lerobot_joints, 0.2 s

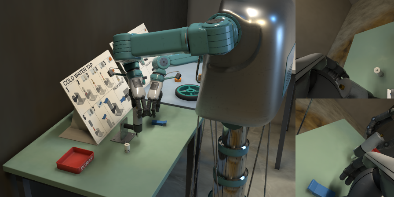R joints 34 22 -58 86 66 -62 -51, 369 -25 63, 0 0 -100, -5 100 0, 37, tips 15 21 124, 21 73 126, 4 72 125. L joints 81 13 -113 78 103 -96 -154, 369 136 141, -1 -1 -100, 78 -63 0, 43, tips 15 -18 125, 21 -76 125, 4 -76 125. Torso joints 478. Base. Camera -300 1354 886, 41 -80 -44, -89 -45 -1
{"right_j1.pos": 33.8, "right_j2.pos": 21.7, "right_j3.pos": -58.5, "right_j4.pos": 86.3, "right_j5.pos": 65.7, "right_j6.pos": -61.8, "right_j7.pos": -50.6, "right_grip.pos": 38, "right_thumb_x.pos": 15.3, "right_thumb_y.pos": 20.6, "right_thumb_z.pos": 124.1, "right_index_x.pos": 21.5, "right_index_y.pos": 72.7, "right_index_z.pos": 125.6, "right_middle_x.pos": 3.9, "right_middle_y.pos": 72.3, "right_middle_z.pos": 124.9, "left_j1.pos": 81.3, "left_j2.pos": 12.7, "left_j3.pos": -112.9, "left_j4.pos": 77.6, "left_j5.pos": 102.6, "left_j6.pos": -96.0, "left_j7.pos": -154.2, "left_grip.pos": 45, "left_thumb_x.pos": 15.2, "left_thumb_y.pos": -17.7, "left_thumb_z.pos": 124.5, "left_index_x.pos": 21.5, "left_index_y.pos": -75.8, "left_index_z.pos": 125.3, "left_middle_x.pos": 3.7, "left_middle_y.pos": -75.7, "left_middle_z.pos": 125.1, "t1.pos": 478.4, "forward.pos": 0.0, "left.pos": 0.0, "turn_left.pos": 0.0}

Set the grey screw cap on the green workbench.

{"right_j1.pos": 33.8, "right_j2.pos": 21.7, "right_j3.pos": -58.5, "right_j4.pos": 86.3, "right_j5.pos": 65.7, "right_j6.pos": -61.8, "right_j7.pos": -50.6, "right_grip.pos": 38, "right_thumb_x.pos": 15.5, "right_thumb_y.pos": 20.7, "right_thumb_z.pos": 124.2, "right_index_x.pos": 21.5, "right_index_y.pos": 73.1, "right_index_z.pos": 124.8, "right_middle_x.pos": 4.0, "right_middle_y.pos": 72.1, "right_middle_z.pos": 124.8, "left_j1.pos": 83.4, "left_j2.pos": 10.7, "left_j3.pos": -116.5, "left_j4.pos": 82.6, "left_j5.pos": 96.5, "left_j6.pos": -96.3, "left_j7.pos": -163.1, "left_grip.pos": 37, "left_thumb_x.pos": 15.2, "left_thumb_y.pos": -21.7, "left_thumb_z.pos": 124.5, "left_index_x.pos": 21.4, "left_index_y.pos": -70.9, "left_index_z.pos": 125.3, "left_middle_x.pos": 3.7, "left_middle_y.pos": -70.8, "left_middle_z.pos": 125.1, "t1.pos": 478.4, "forward.pos": 0.1, "left.pos": 0.1, "turn_left.pos": 0.0}
